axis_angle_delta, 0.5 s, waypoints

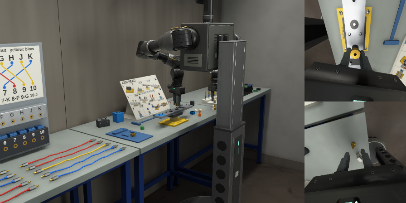R 209 -458 82, 0 1 -100, -100 1 0, 35. L 284 -27 124, 0 0 -100, 96 -27 0, 27. Base. Camera -866 1745 613, 59 -77 -22, -79 -61 -1

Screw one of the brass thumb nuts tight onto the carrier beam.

right position: 0.0 0.0 0.0
left position: 0.0 0.1 -1.3; gripper: 0.0
base: 0.0 0.0 0.0
